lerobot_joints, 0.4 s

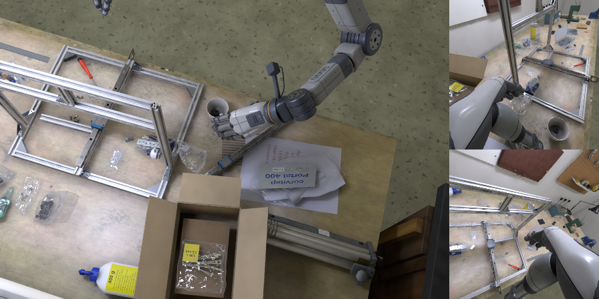R joints 104 22 -89 109 -112 90 -92, 443 9 448, 0 0 -100, 100 0 0, 96, tips 15 -12 123, 21 106 124, 4 106 125, -13 107 122, -28 104 102. L joints -31 22 36 115 74 -69 -11, 299 280 210, 2 -54 -84, -100 -4 0, 94, tips 15 8 124, 21 -102 125, 4 -102 125, -12 -102 122, -28 -101 104. Torso joints 817. Camera 593 728 1321, -19 -31 -93, -88 47 3
{"right_j1.pos": 104.4, "right_j2.pos": 21.5, "right_j3.pos": -89.1, "right_j4.pos": 109.4, "right_j5.pos": -112.3, "right_j6.pos": 89.9, "right_j7.pos": -92.3, "right_grip.pos": 100, "right_thumb_x.pos": 14.9, "right_thumb_y.pos": -12.0, "right_thumb_z.pos": 123.1, "right_index_x.pos": 21.1, "right_index_y.pos": 105.6, "right_index_z.pos": 124.2, "right_middle_x.pos": 3.9, "right_middle_y.pos": 106.3, "right_middle_z.pos": 125.3, "right_ring_x.pos": -12.6, "right_ring_y.pos": 106.7, "right_ring_z.pos": 121.6, "right_little_x.pos": -28.2, "right_little_y.pos": 104.3, "right_little_z.pos": 102.2, "left_j1.pos": -30.6, "left_j2.pos": 22.2, "left_j3.pos": 35.5, "left_j4.pos": 114.9, "left_j5.pos": 73.9, "left_j6.pos": -69.4, "left_j7.pos": -10.9, "left_grip.pos": 98, "left_thumb_x.pos": 15.0, "left_thumb_y.pos": 7.8, "left_thumb_z.pos": 124.4, "left_index_x.pos": 21.1, "left_index_y.pos": -101.5, "left_index_z.pos": 125.3, "left_middle_x.pos": 4.1, "left_middle_y.pos": -101.5, "left_middle_z.pos": 125.3, "left_ring_x.pos": -12.5, "left_ring_y.pos": -102.1, "left_ring_z.pos": 121.6, "left_little_x.pos": -28.2, "left_little_y.pos": -101.3, "left_little_z.pos": 104.0, "t1.pos": 816.9}

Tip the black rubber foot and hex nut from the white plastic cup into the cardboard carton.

{"right_j1.pos": 104.4, "right_j2.pos": 21.5, "right_j3.pos": -89.1, "right_j4.pos": 109.4, "right_j5.pos": -112.4, "right_j6.pos": 89.9, "right_j7.pos": -92.3, "right_grip.pos": 100, "right_thumb_x.pos": 14.9, "right_thumb_y.pos": -12.0, "right_thumb_z.pos": 123.1, "right_index_x.pos": 21.1, "right_index_y.pos": 105.6, "right_index_z.pos": 124.3, "right_middle_x.pos": 3.9, "right_middle_y.pos": 106.3, "right_middle_z.pos": 125.3, "right_ring_x.pos": -12.6, "right_ring_y.pos": 106.7, "right_ring_z.pos": 121.6, "right_little_x.pos": -28.2, "right_little_y.pos": 104.3, "right_little_z.pos": 102.2, "left_j1.pos": -26.1, "left_j2.pos": 13.8, "left_j3.pos": 28.6, "left_j4.pos": 92.4, "left_j5.pos": 83.6, "left_j6.pos": -64.8, "left_j7.pos": -29.7, "left_grip.pos": 98, "left_thumb_x.pos": 15.2, "left_thumb_y.pos": 8.2, "left_thumb_z.pos": 124.5, "left_index_x.pos": 21.1, "left_index_y.pos": -101.4, "left_index_z.pos": 125.5, "left_middle_x.pos": 4.0, "left_middle_y.pos": -101.6, "left_middle_z.pos": 125.3, "left_ring_x.pos": -12.6, "left_ring_y.pos": -101.9, "left_ring_z.pos": 121.5, "left_little_x.pos": -28.2, "left_little_y.pos": -101.4, "left_little_z.pos": 104.2, "t1.pos": 816.9}
